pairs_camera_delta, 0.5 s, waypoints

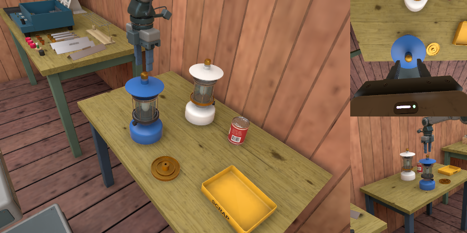R -102 -171 753, -5 78 62, 69 48 -55, 45. Base. Camera 661, 5 -77 -63

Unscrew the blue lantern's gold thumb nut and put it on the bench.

position x=-1 y=+25 z=+21 rotation rx=+0.0 ry=-0.1 rz=-0.1
